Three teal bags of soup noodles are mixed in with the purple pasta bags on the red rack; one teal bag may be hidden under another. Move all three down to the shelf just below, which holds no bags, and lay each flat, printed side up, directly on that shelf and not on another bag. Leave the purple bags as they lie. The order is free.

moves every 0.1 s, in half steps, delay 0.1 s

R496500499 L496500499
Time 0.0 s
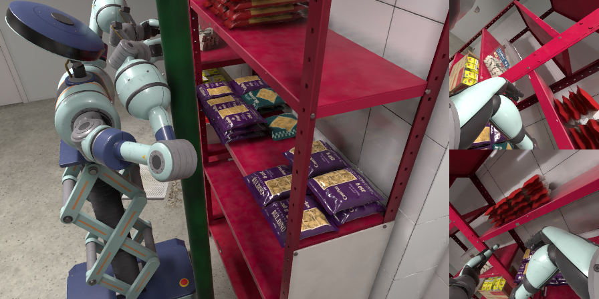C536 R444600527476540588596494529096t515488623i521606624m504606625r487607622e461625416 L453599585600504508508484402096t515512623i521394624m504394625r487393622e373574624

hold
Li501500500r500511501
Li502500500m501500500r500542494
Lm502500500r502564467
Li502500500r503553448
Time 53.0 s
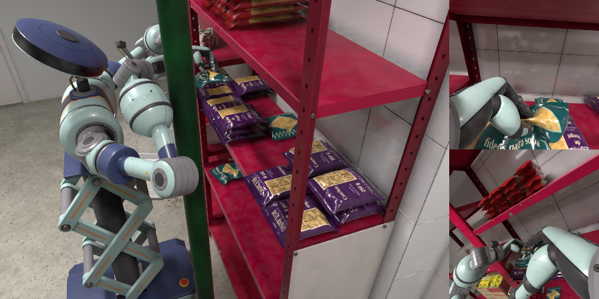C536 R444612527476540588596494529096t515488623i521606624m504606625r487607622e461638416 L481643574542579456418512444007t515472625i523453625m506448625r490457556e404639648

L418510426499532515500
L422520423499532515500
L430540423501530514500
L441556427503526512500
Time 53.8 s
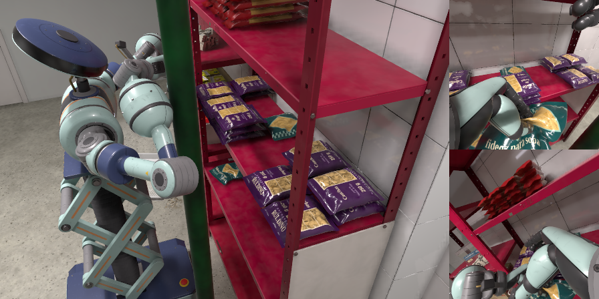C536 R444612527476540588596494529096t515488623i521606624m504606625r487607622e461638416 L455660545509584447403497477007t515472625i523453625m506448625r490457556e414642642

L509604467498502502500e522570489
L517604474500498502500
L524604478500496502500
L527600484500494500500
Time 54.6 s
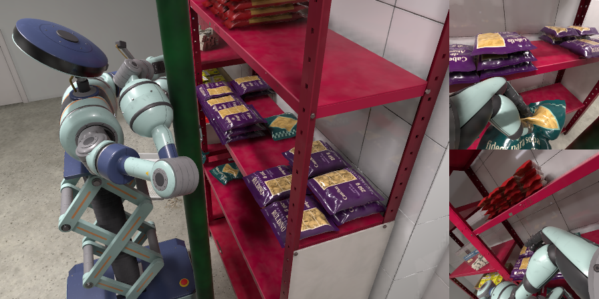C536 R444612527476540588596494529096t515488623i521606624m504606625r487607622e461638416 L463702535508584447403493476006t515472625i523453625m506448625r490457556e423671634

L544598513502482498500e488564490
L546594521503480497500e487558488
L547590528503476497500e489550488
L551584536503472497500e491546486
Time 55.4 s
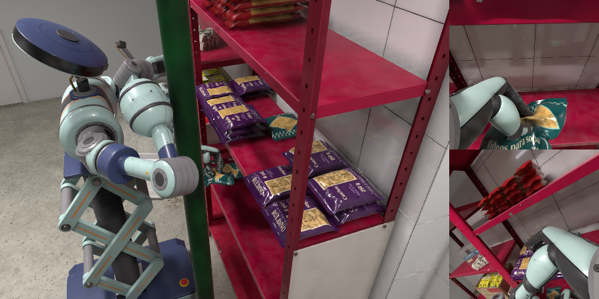C536 R444612527476540588596494529096t515488623i521606624m504606625r487607622e461638416 L485743547527587458417499444005t514471624i523453625m506449625r490457556e419692629

L557558565508464498500e507524474
L557562563506464499500e509526467
L554568558506468499500e512528461
L549576555506470501500e512532454
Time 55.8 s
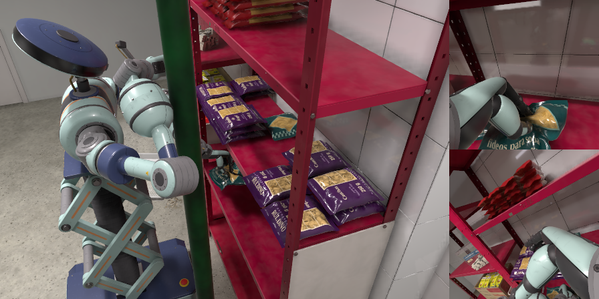C536 R444612527476540588596494529096t515488623i521606624m504606625r487607622e461638416 L498756561537588471434503425005t513471624i523453625m506449625r490457556e419698624

L545584547506474501500e513534446
L539588538504478501500e513536438
L529588528502486502500e510536436
L518586517502492500500e508536435
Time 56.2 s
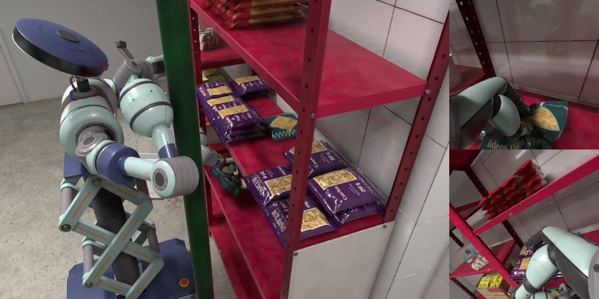C536 R444612527476540588596494529096t515488623i521606624m504606625r487607622e461638416 L509774572541589482449506414005t513471624i523453625m506449625r490457556e421705615

L508578508502496500500e505532438
L500568502e504530442
L498554498e503524448
L495544497e504520452
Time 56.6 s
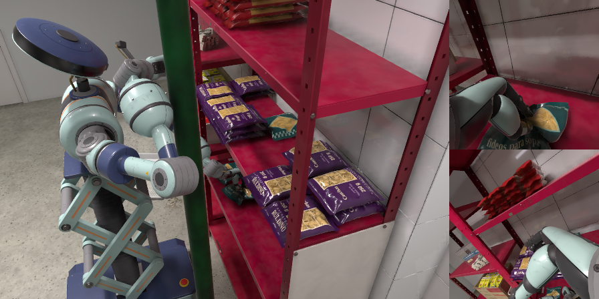C536 R444612527476540588596494529096t515488623i521606624m504606625r487607622e461638416 L512790575541590484453506412005t513470624i523453625m506449625r490457556e421711605

L498522498t503489497i499502499m500502498r500500501
L496506499t502503500i502485503m500486501r500501505
Lt502516500i503468502m500473500
Lt501520501i502470500m500477500r500503507
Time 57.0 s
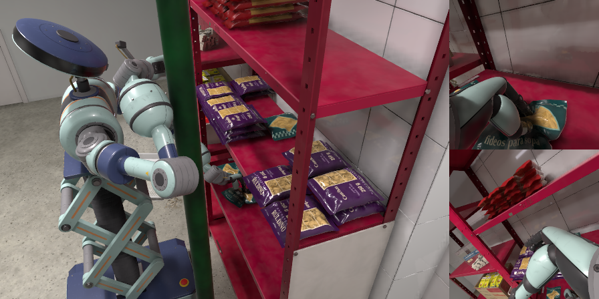C536 R444612527476540588596494529096t515488623i521606624m504606625r487607622e461638416 L512798575542590484452507412005t514470624i524451625m506448625r490457556e421714601

L496496501t500518500i499481499m500480499r500502507
Lt500508500i498490498r500501505
hold
hold
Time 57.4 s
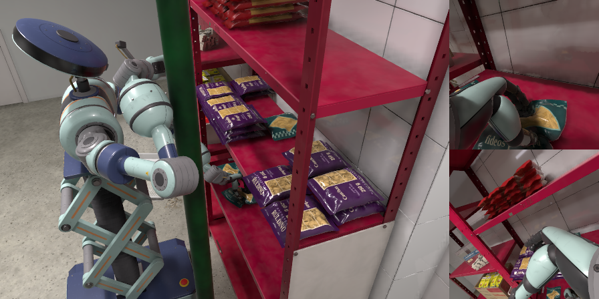C536 R444612527476540588596494529096t515488623i521606624m504606625r487607622e461638416 L512798575542590484453507412055t515489624i525420626m506419625r490460566e421714601

L496496499
hold
hold
hold
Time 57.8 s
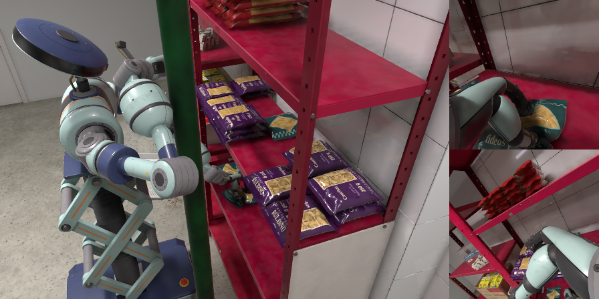C536 R444612527476540588596494529096t515488623i521606624m504606625r487607622e461638416 L512798575542590484453507412058t515490624i524417625m506417625r490460566e421714601

L494478499
L489458496t500501500i500499500m500499500
L485430495t500504500i500495500m500495500
L483416496t500508500i500492500m500492500e507470539
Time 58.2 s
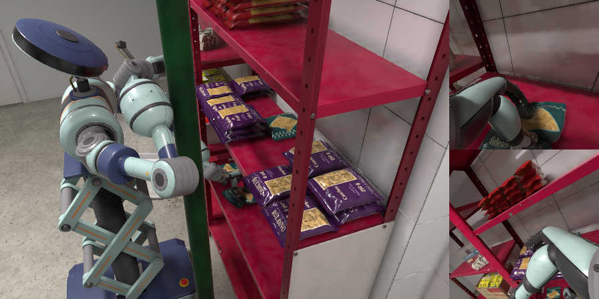C536 R444612527476540588596494529096t515488623i521606624m504606625r487607622e461638416 L510792574542590484453507412059t515490624i524417625m506417625r490460566e420713604

L487438499t500510500i500490500m500490500e509476523
L493476497500500500500e508490500
hold
hold
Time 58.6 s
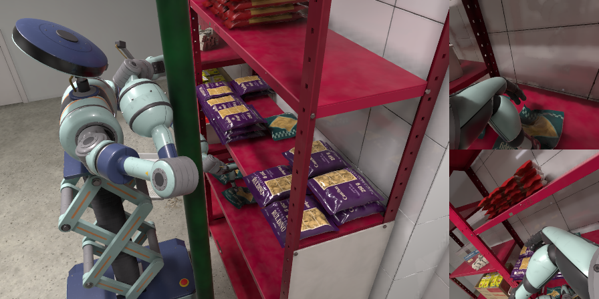C536 R444612527476540588596494529096t515488623i521606624m504606625r487607622e461638416 L509782574542589484453507412077t515499624i524407625m507407625r490460566e420708611

hold
hold
hold
L470464486494504499500
L445432471487508499500
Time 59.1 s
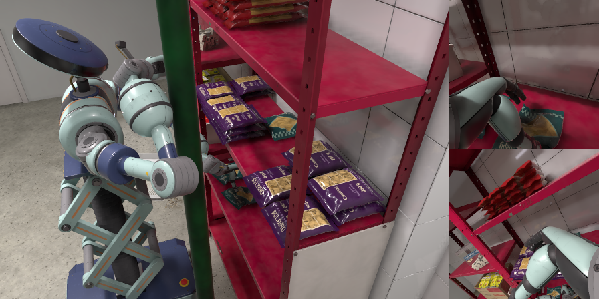C536 R444612527476540588596494529096t515488623i521606624m504606625r487607622e461638416 L508782574542589484453506412080t515501624i524406625m507406625r490460566e421708611

L433414466485510499500e481476555
L433414466485512499500e485472551
L433412468486512501500e486472546
L435412467484512503500e486474540
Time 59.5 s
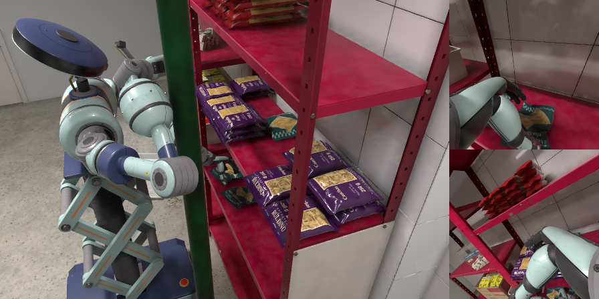C536 R444612527476540588596494529096t515488623i521606624m504606625r487607622e461638416 L495765567541587472446498416080t515501624i524406625m507406625r490460566e416704623

L438410469486512503500e489470535
L440408470487514505500e493468532
L441406472487514505500e496464529
L445404473489514505500
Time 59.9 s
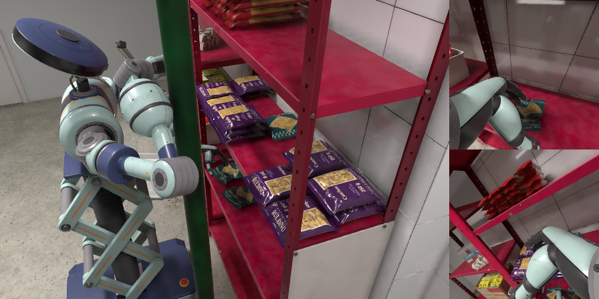C536 R444612527476540588596494529096t515488623i521606624m504606625r487607622e461638416 L482746560535584460440488421080t515501624i524406625m507406625r490460566e413698631

L449402474491514504500
L452400476491514504500e506458519
L454400479491514504500e508452519
L457396483493514504500e509450514
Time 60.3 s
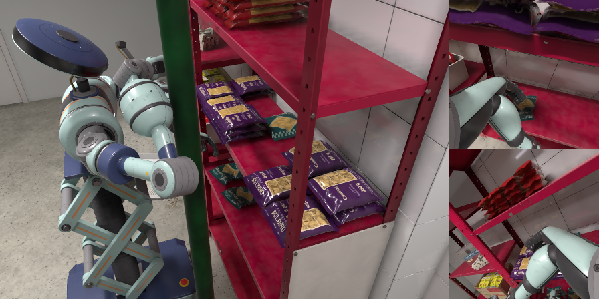C536 R444612527476540588596494529096t515488623i521606624m504606625r487607622e461638416 L473729555530582452434481427080t515501624i524406625m507406625r490460566e413691636

L462392484495514503500e511446514
L466390487496514501500e511440514
L474392492498514498500
L478388495498516498500
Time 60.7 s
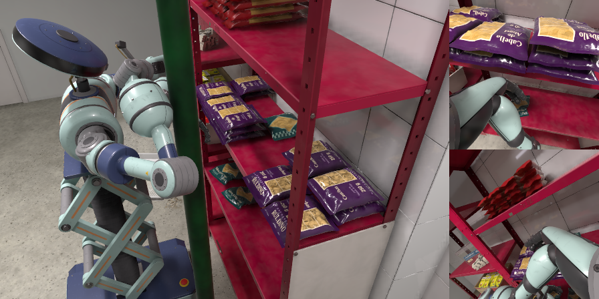C536 R444612527476540588596494529096t515488623i521606624m504606625r487607622e461638416 L465704552523580445427477436080t515501624i524406625m507406625r490460566e416679639

L487388497498516498500
L495388497497516497500
L510390498499516496500
L525394501501514494500e503450503
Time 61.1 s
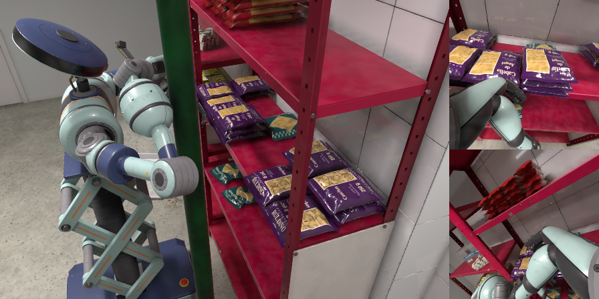C536 R444612527476540588596494529096t515488623i521606624m504606625r487607622e461638416 L463681552518579441420477445080t515501624i524406625m507406625r490460566e417666640

L548402504502514491500e506458499
L567418506502514491500e508472492
L586438508502514491500
L598460509504510491500
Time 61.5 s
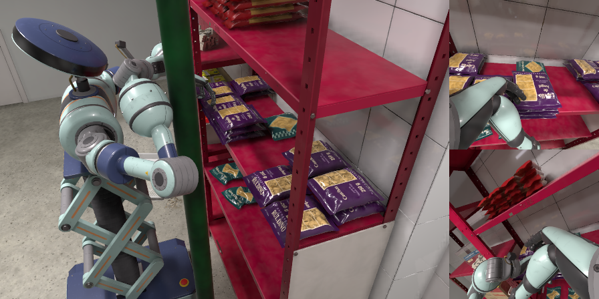C536 R444612527476540588596494529096t515488623i521606624m504606625r487607622e461638416 L473664553516579441414482452080t515501624i524406625m507406625r490460566e419655639

L605478512506508489500
L609492511506506489500
L608504509508506490500
L608510507510504490500
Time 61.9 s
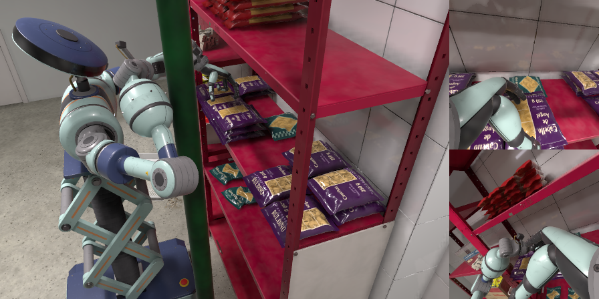C536 R444612527476540588596494529096t515488623i521606624m504606625r487607622e461638416 L495659555516580443410488458080t515501624i524406625m507406625r490460566e424654634

L608516505510504490500e538504451
L607522503510504492500e537504447
L603526504512504491500e540502440
L603534502515502493500
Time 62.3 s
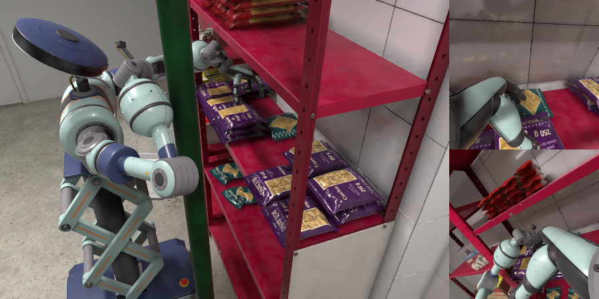C536 R444612527476540588596494529096t515488623i521606624m504606625r487607622e461638416 L518661557518583448408496462080t515501624i524406625m507406625r490460566e430654626

L603534502515502493500
L594538500515502493500
L580538499513502495500
L563534498511502495500
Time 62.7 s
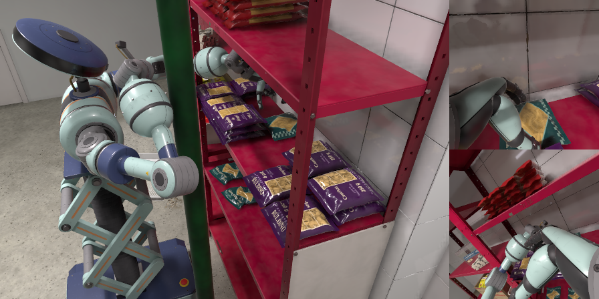C536 R444612527476540588596494529096t515488623i521606624m504606625r487607622e461638416 L542670558520588457406504465080t515501624i524406625m507406625r490460566e438654612

L533520499507500496500
L508508498
hold
hold
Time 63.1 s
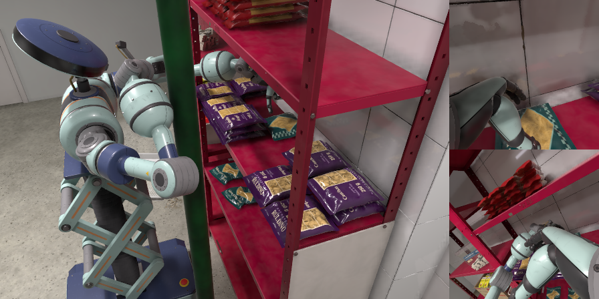C536 R444612527476540588596494529096t515488623i521606624m504606625r487607622e461638416 L549673558521589460406506466080t515501624i524406625m507406625r490460566e441654603

hold
hold
hold
L493500497
hold
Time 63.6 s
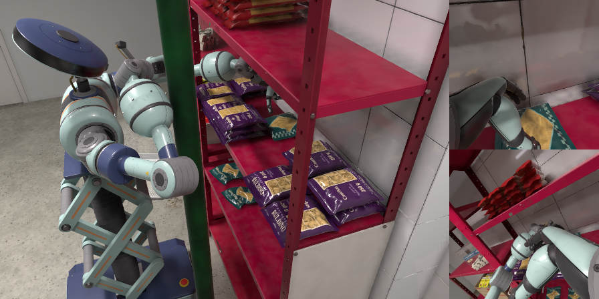C536 R444612527476540588596494529096t515488623i521606624m504606625r487607622e461638416 L549673558521589460406507466080t515501624i524406625m507406625r490460566e441654603

hold
L496498499
hold
L497518497
L503552493
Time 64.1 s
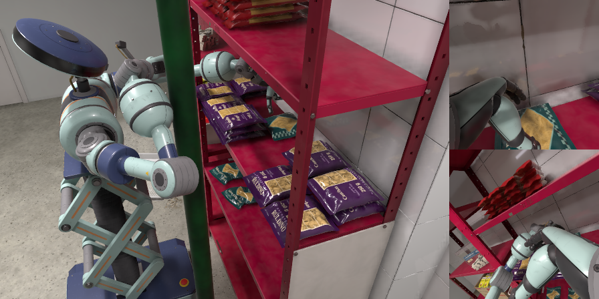C536 R444612527476540588596494529096t515488623i521606624m504606625r487607622e461638416 L549674558521589460406507466080t515501624i524406625m507406625r490460566e441654603

L505574493
L505572495
L502554498500500500500e505522476
L496536499e507510478
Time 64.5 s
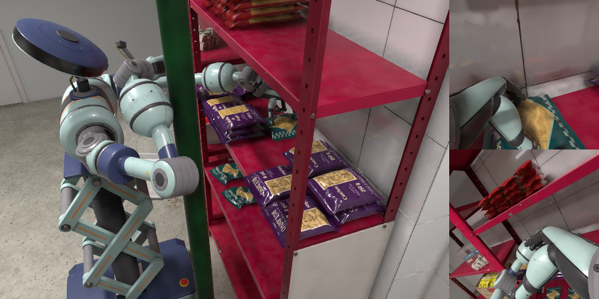C536 R444612527476540588596494529096t515488623i521606624m504606625r487607622e461638416 L551688557521589460406507466080t515501624i524406625m507406625r490460566e442661602

L494520499m499499501e507512476
Le505512476
Lt498501500i499500500
hold
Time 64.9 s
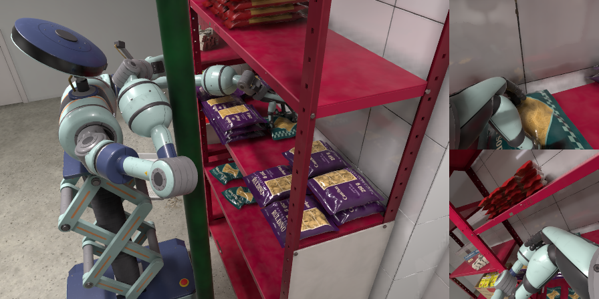C536 R443612527476540588596494529096t515488623i521606624m504606625r487607622e461638416 L551690556521589460406507466079t517500624i524406625m507406625r490460566e441662602

Lt497501500
Lt498499500i500502500m499501500
L496512499t498496500i500505500m500505500
L496514501i500506500
L496514501t498496500i500506500m500505500
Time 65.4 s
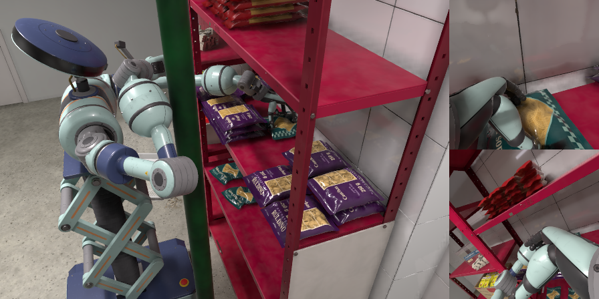C536 R443612527476540588596494529096t515488623i521606624m504606625r487607622e461638416 L551690557521589460406507466076t517499625i524408625m507409625r490460566e442662602

L496514499t498495500i500506500m499505500
Li500506500m499505500
Lt498494500i500506500m499505500
Lt498494500i500506500m499505500
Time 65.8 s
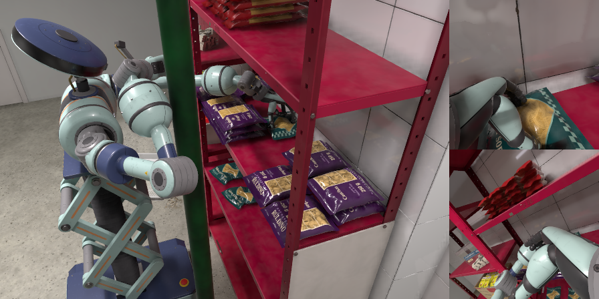C536 R443612527476540588596494529096t515488623i521606624m504606625r487607622e461638416 L551691557521589460406507466070t517498624i524414625m507413625r490460566e442662602

Lt498493500i500506500m499505500
Li500506500m499505500
Lt498493500m499505500
Lt498493500i500505500
Li500505500m499505500
Lt498497500i500505500
Li500505500m500505500
Li500505500m500505500
Li500505500
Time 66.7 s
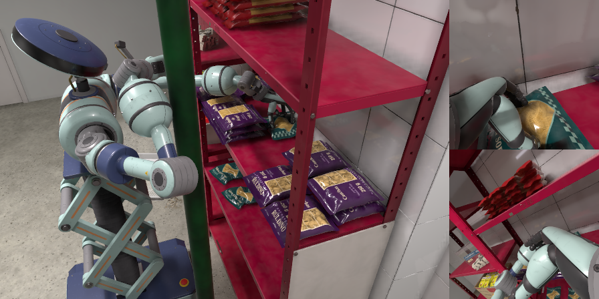C536 R443612527476540588596494529096t515488623i521606624m504606625r487607622e461638416 L551691557521589460406507466062t518497624i524421625m507419625r490460566e442662602

Li500505500m499505500
Li500505500m499505500
Li500505500m499505500
Li500506500m499505500
Li500506500m499505500
Li500507500m499506500
L493510497i500507499
Li500508499m500506499
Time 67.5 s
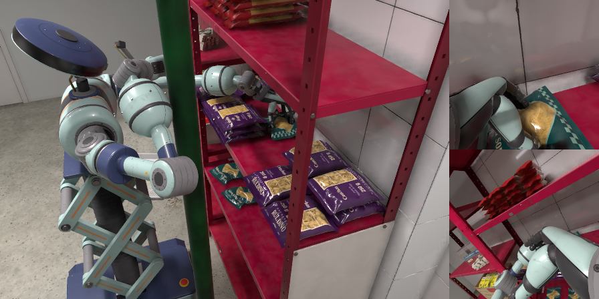C536 R443612527476540588596494529096t515488623i521606624m504606625r487607622e461638416 L551691557521589460406507466058t518497624i524425626m507422626r490460566e442662602

Li500509499m500501499
Li499507499
Lt498492500i499504499m499503499
Lt498482500i499508498m499508499r500500498
Lt499473498i498512497m499512497r500500497
